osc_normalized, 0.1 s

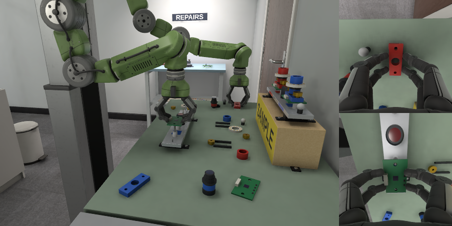R 338 -137 75, 0 3 -100, 100 0 0, 38, tips 18 -29 132, 18 24 129, -18 29 131, -18 -29 131. L 572 314 19, 0 0 -100, 100 -4 0, 30, tips 19 23 147, 18 -23 147, -18 -23 146, -18 23 147. Base. Camera 480 -882 366, -21 92 -33, 98 21 -2

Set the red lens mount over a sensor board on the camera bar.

[0.000, -0.003, -0.012, 0.000, 0.000, 0.000, 0.42, 0.000, 0.000, 0.000, 0.000, 0.000, 0.000, 0.000, 0.000, 0.000, 0.000, 0.000, 0.000, 0.000, 0.000, 0.000, 0.000, 0.000, 0.000, 0.80, 0.000, -0.010, 0.000, 0.000, -0.013, 0.000, 0.000, 0.012, 0.000, 0.000, -0.010, 0.000, 0.000, 0.000, 0.000]
